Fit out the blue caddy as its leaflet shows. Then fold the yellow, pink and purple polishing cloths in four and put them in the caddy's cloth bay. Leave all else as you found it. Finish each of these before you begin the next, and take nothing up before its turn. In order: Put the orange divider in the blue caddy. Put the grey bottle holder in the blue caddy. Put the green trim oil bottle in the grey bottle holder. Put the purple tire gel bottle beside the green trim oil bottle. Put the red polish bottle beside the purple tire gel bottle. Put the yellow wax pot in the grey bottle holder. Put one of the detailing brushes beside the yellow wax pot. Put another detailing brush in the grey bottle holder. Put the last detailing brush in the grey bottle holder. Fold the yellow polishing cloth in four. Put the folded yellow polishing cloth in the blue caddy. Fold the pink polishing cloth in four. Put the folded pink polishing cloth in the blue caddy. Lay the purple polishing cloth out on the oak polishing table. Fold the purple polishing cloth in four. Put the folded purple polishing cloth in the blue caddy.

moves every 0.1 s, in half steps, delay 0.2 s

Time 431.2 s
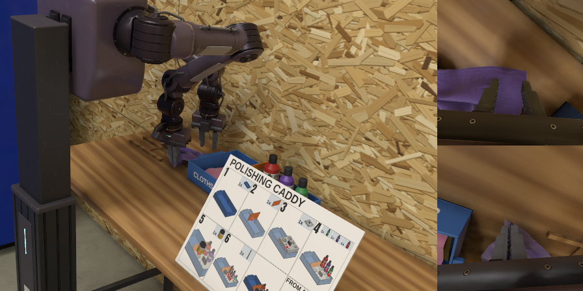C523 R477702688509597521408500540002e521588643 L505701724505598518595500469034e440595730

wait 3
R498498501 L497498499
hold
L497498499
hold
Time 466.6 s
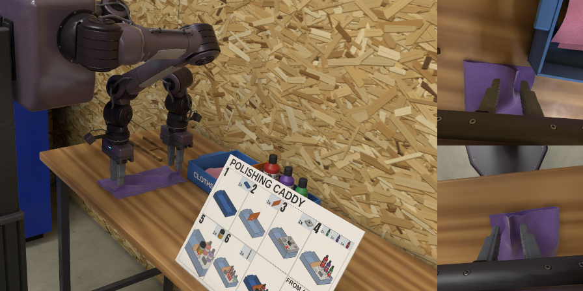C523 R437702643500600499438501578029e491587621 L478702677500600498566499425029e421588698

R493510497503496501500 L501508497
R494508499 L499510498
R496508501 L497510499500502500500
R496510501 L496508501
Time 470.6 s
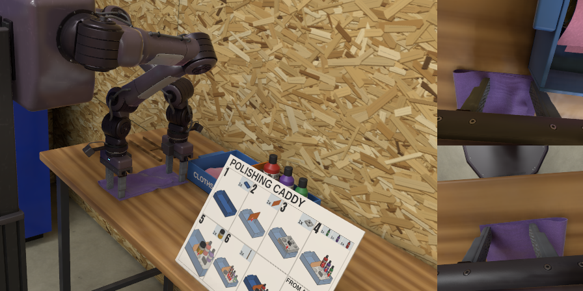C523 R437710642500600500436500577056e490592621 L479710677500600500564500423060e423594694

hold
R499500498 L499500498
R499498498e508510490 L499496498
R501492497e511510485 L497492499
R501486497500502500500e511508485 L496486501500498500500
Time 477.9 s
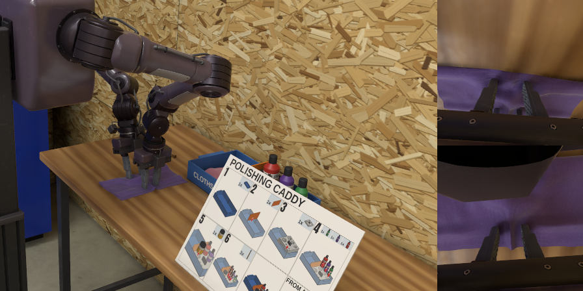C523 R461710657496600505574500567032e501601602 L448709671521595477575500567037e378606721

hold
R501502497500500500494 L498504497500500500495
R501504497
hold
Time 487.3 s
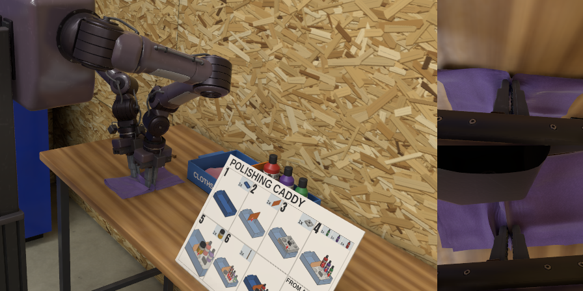C523 R461710657495600505575500566006e501602602 L448709671521595477574500567003e378607721

R501498497 L497498499
R501496497 L497496499
R499496498
hold
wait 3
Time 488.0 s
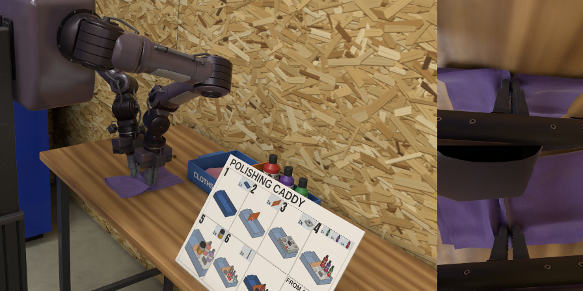C523 R461709657495600505575500566006e501601602 L448709671521595477574500567003e377606721

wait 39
L499498498
R499496498 L499496498
R499494498 L499494498
hold
R499496496 L501496497
R501494497 L501494497
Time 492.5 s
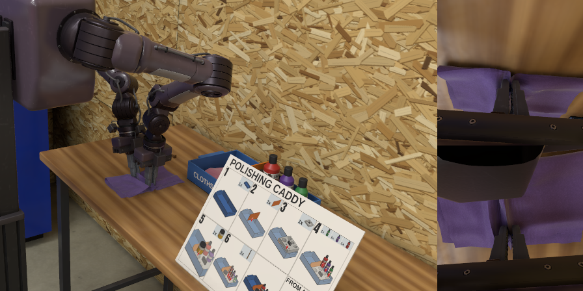C523 R461709657495600505575500566006e501601602 L448708671521595477575500567003e377606721

L499494498
R499496498 L499496498
R499496498 L499496498
R499494498 L499494498
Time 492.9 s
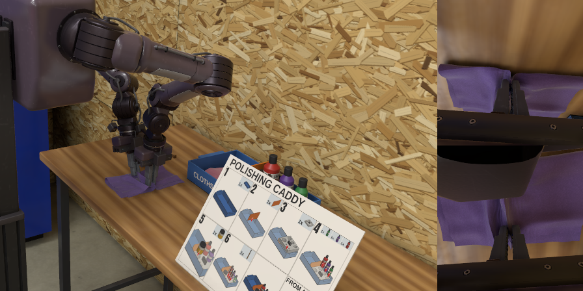C523 R461708657495600505575500566006e502601602 L448708671521595477575500567003e377606721

hold
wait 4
R499496498 L499496498
R499490498 L499492498
R499486498502498499500 L499486498501500502500
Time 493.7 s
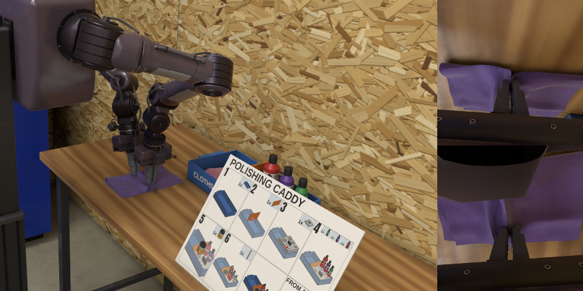C523 R461707657495600505575500566006e502600601 L448707671521595477575500567003e377606721

R501484497 L499484498
R499482496 L499484498
R499482496 L499484498
R499480498 L499480498
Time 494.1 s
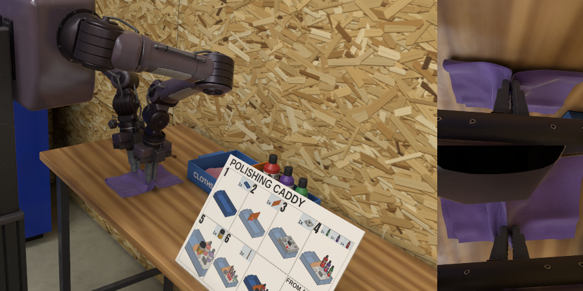C523 R461704657496600505574499567006e503599601 L448704671520595477575500567003e377604722

R499478498 L499478498
R499474498 L499474498
R499470498 L499472498
R499470498 L499470498
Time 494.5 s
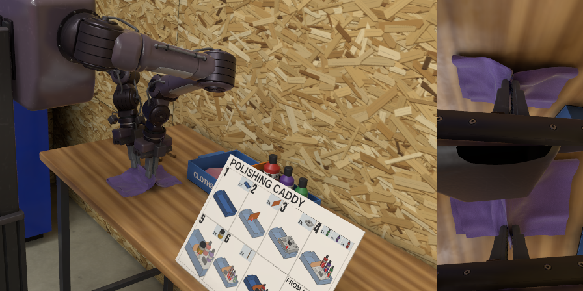C523 R461700656496600505574500567006e504596600 L448700671520595477574500567003e376602723

R499472498 L499470498
R499470498 L499470498
R499470496 L499470498
R498470497e504480499 L501470497
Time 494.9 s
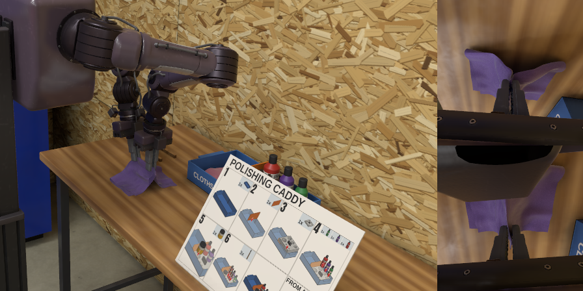C523 R461694657496600506574499567006e505593599 L448693671521595477574500567003e375600724

R499470498e504482499 L499470498
R499472498e504484499 L499472498e505482504
R499470498e503486498 L499472498
R499470498e503484498 L499470498
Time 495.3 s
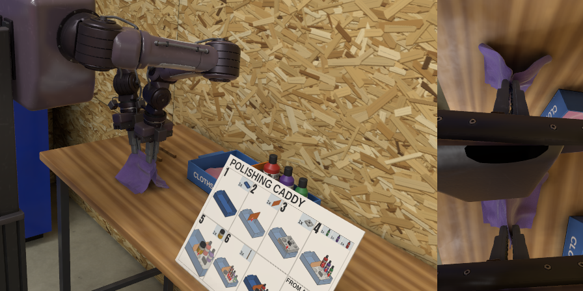C523 R461687656496600505574500567006e506589599 L448687671521595477574500567003e375596725

R501472497e503484498 L499470498
R499476498e503488498 L498476497
R499484498e502494499 L499484498
R501492497e500498500 L501492497
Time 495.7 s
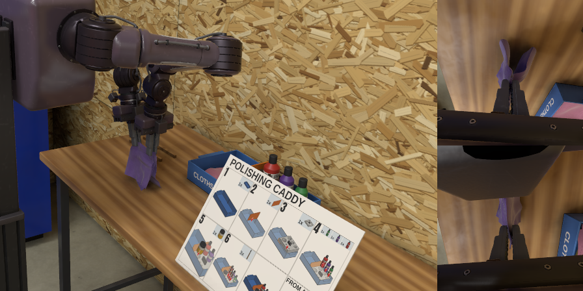C523 R461681657496600506574500567006e506586598 L448681671521595477575500567003e375593726

Re502496499
hold
hold
hold
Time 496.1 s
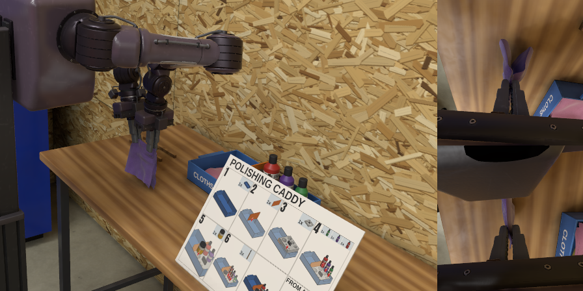C523 R461679656496600505574500567006e506585598 L448680671520595477575500567003e375593726

hold
hold
L499498498
hold
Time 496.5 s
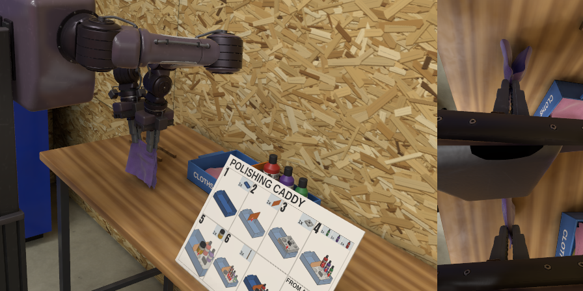C523 R461679656496600505574500567006e506585598 L448679671520595477575500567003e375593726

hold
hold
hold
hold
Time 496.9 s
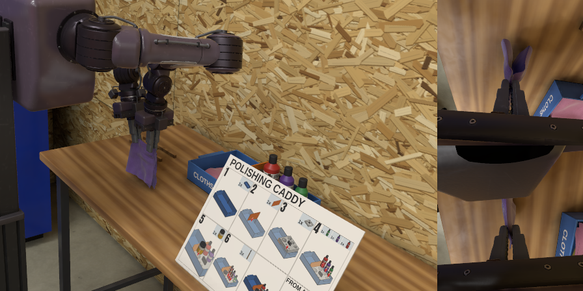C523 R461679656496600505574500567006e506585598 L448679671520595477575500567003e375593726

hold
R500498493 L499498491
R501498484 L501498484
R503498476500502500500 L504498478500502500500
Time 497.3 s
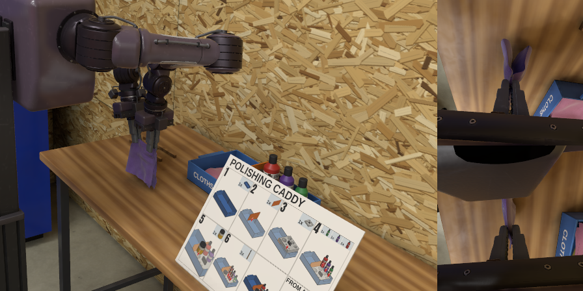C523 R461679656496600505574500567006e506585598 L448679671520595477575500567003e375593726

R503498469 L504498471
R504498463502502499500 L504498463500502500500
R505498458502504499500 L506498459502504499500
R505498455 L508496455
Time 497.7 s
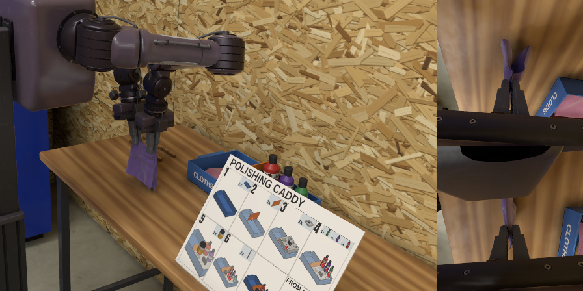C523 R462679651496600505575499566006e508585593 L449679666520595477575500566003e379594724

R505496455502502499500 L508496455502502499500
R505496455502504499500 L508496458502504499500
R505498455 L506498457
R505498455499502498500 L506498457499502498500
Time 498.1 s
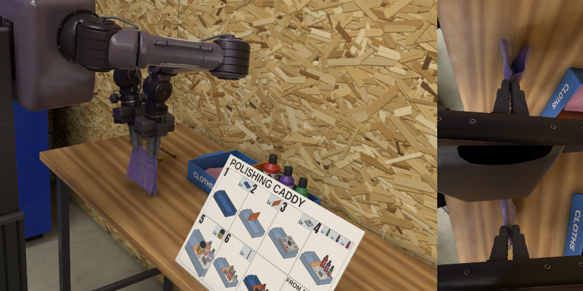C523 R463679643496600507576498565006e510585586 L451679657520595477577499564003e385595723

R505498455499504498500 L506498457499504498500
R504498456500504500500 L505498458502504499500
R504498456500504500500e504494456 L506496459
R504498456e504492456 L506496457502502499500
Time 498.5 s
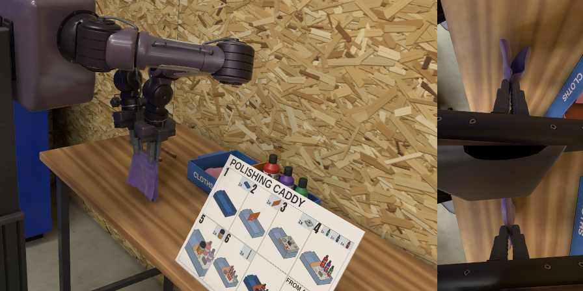C523 R465679632497600507578498562006e512585574 L453679647520595477578498562003e394598718

R505498458502502499500e500492454 L505498458501504497500
R504498463502502499500e498496458 L504498463
R501496470 L502498472500502500500
R501498477499502498500 L501498480500502500500
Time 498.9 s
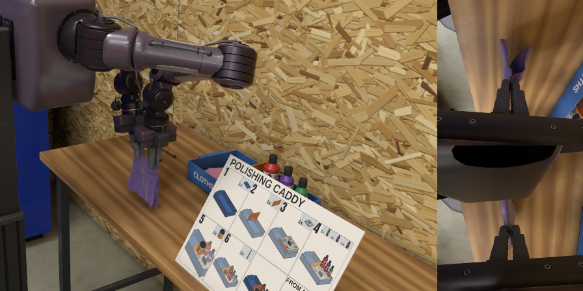C523 R466678622498600508580497560006e512584564 L454678637521595477580497560003e401599714

R500498486 L500498486
R498498494 L500498493
hold
R497500499
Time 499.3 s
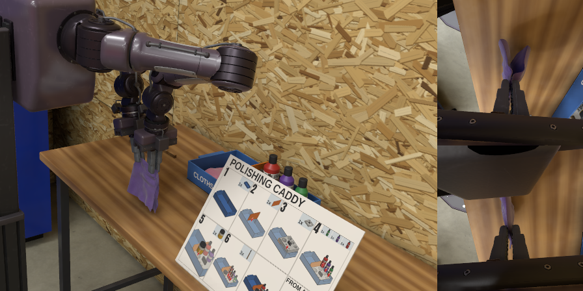C523 R467678618499600508580496560006e512584560 L455678633521595477580497560003e404600712

hold
hold
R497498499
B501500500
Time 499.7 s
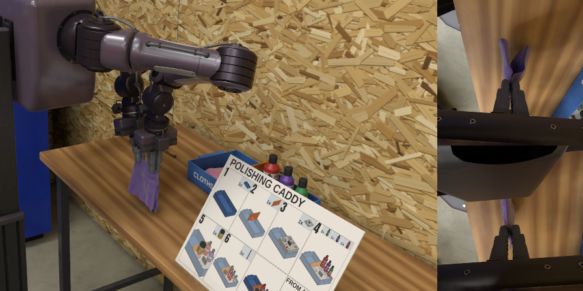C523 R467678618499600508580497560006e512584560 L456678633521595477580497560003e404600712

B507500500
B517500500
B527500500
B535500501
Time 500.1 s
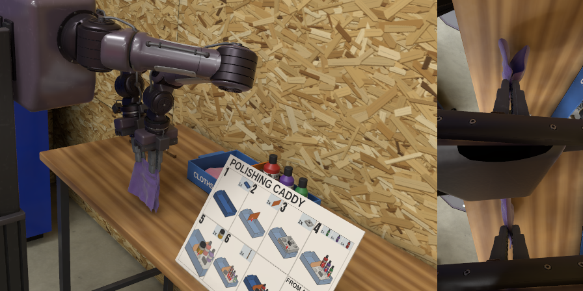C523 R468678618499600508580496560006e512584560 L456678634521595477580497560003e405600712

B541500501
B543500501
B542500500
B539500500
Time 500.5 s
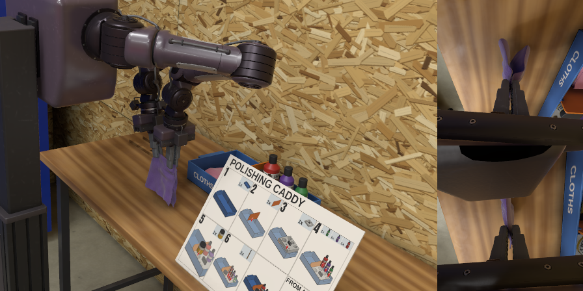C523 R483678632498600508580497560006e527584574 L471678648520595477580497560003e419600725

B532500501
B524500501
B514500500
hold
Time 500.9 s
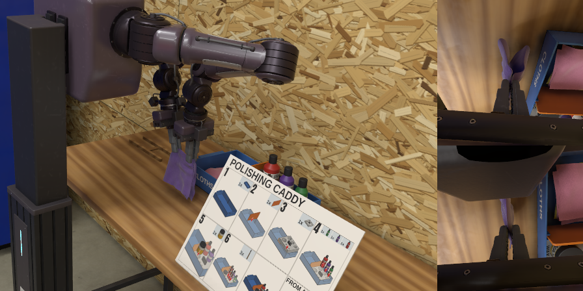C523 R493678642498600508580497560006e538584584 L482678657521595477580497560003e430600735

hold
hold
hold
hold
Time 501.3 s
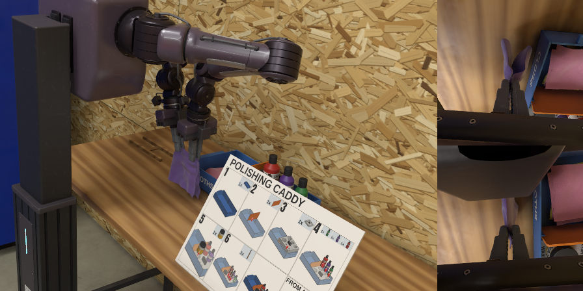C523 R493678642499600508580496560006e539584584 L482678657521595477580497560003e431600736

hold
hold
hold
hold
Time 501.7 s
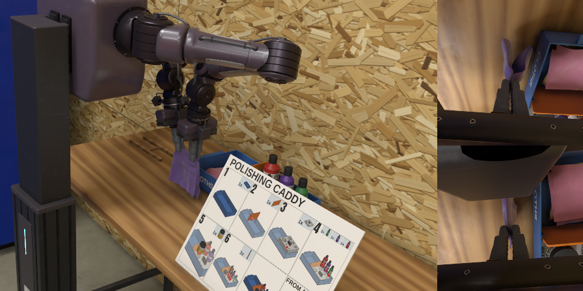C523 R494678643498600508580497560006e539584585 L483678658521595477580497560003e431600736

hold
hold
hold
hold
